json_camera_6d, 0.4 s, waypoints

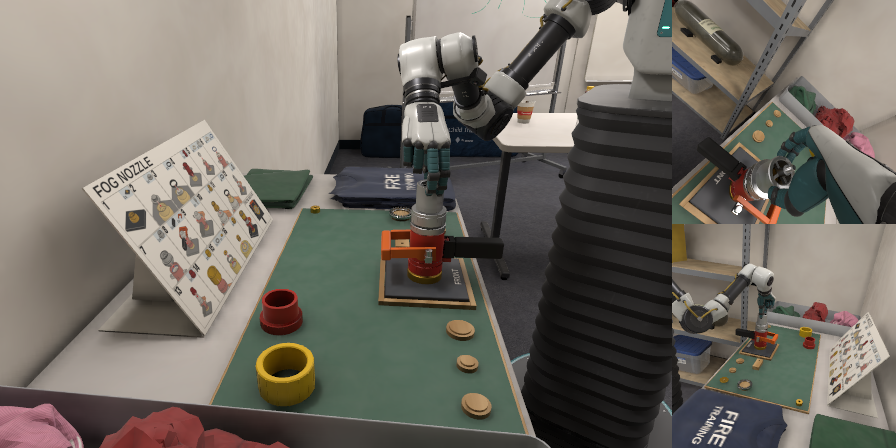R 169 -71 804, 2 91 42, 0 42 -91, 40, tips 15 19 124, 24 73 125, 6 74 124, -10 40 59, -21 40 54. Base. Camera 490, -2 -91 -42
{"arm": {"position": [0.169, -0.071, 0.804], "rotation": [1.000, -0.013, -0.009, -0.003, 0.423, -0.906], "gripper": 0.040, "thumb": [0.015, 0.019, 0.124], "index": [0.024, 0.073, 0.125], "middle": [0.006, 0.074, 0.124], "ring": [-0.010, 0.040, 0.059], "little": [-0.021, 0.040, 0.054]}, "base": [0.000, 0.000, 0.000]}

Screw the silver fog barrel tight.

{"arm": {"position": [0.167, -0.072, 0.803], "rotation": [0.643, 0.315, -0.698, -0.765, 0.282, -0.578], "gripper": 0.025, "thumb": [0.019, 0.048, 0.116], "index": [0.022, 0.060, 0.122], "middle": [0.006, 0.060, 0.120], "ring": [-0.010, 0.042, 0.057], "little": [-0.021, 0.041, 0.051]}, "base": [0.000, 0.000, 0.000]}
